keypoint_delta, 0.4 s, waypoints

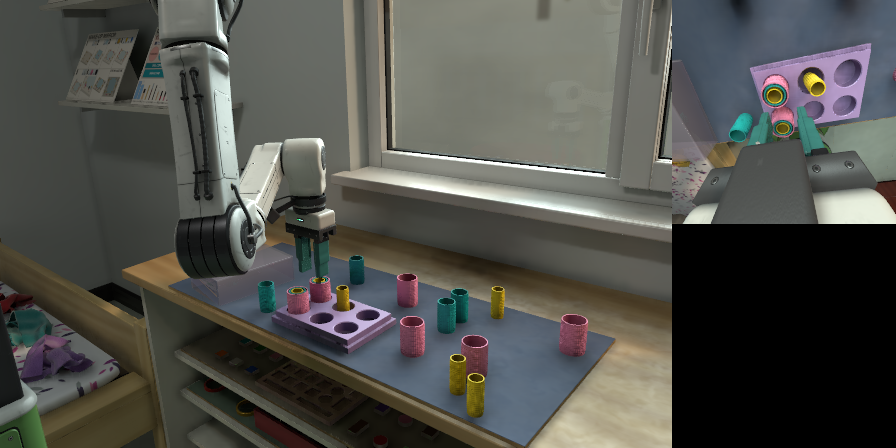R -68 435 1064, 0 100 0, 74 0 -68, 37. Base. Camera 549, -2 31 95, 100 5 0

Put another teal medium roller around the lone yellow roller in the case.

R395512535491500507508500491 B500500500
